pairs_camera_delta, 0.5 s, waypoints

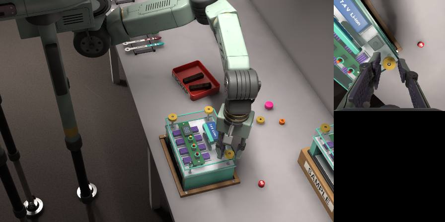R 169 107 1282, 0 68 73, 94 25 -23, 33. Base. Camera 1135, 0 -68 -73

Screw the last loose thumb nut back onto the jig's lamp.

position x=+16 y=-41 z=-7 rotation rx=+0.1 ry=-14.1 rz=-15.0 grip=+3 | base forward=+0 left=+0 turn_left=+0.0
